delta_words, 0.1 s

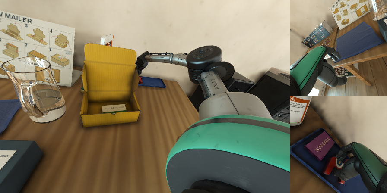R 15 383 694, 13 99 5, -34 0 94, 25, tips 15 26 124, 24 66 125, 7 66 125, -10 40 63, -21 40 57. L -472 267 -135, -11 97 23, 44 26 -86, 57, tips 15 -11 124, 24 -83 125, 6 -83 125, -10 -41 66, -21 -39 60. Base. Head -49 26. Camera 1155, 14 60 79, 97 -23 0

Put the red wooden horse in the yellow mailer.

R up 3 close 15t501512497i499495499m500494498r500500498l500500498 L right 0 close 1t500500500i500500500m500501500l500500500 B500500500 E500500
